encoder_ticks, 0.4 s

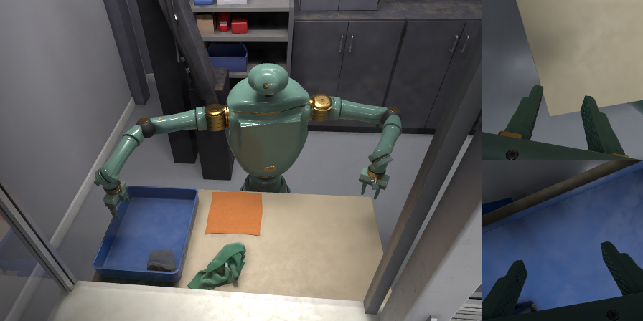R joints 102 91 -98 69 124 -104 -59, 355 -686 142, 0 1 -100, -94 34 1, 84. L joints 82 77 -76 113 120 -108 34, 424 392 142, 1 0 -100, -60 -80 0, 44. Torso joints 297. Base. Camera 1395 -224 1334, -73 5 -68, 10 99 -4
3208,3083,934,2838,3462,870,1374,84,2984,2923,1185,3339,3416,817,2437,44,297,0,0,2048

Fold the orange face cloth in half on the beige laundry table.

3208,3083,935,2841,3461,869,1378,84,2983,2924,1185,3337,3414,819,2433,44,297,-66,-52,1977
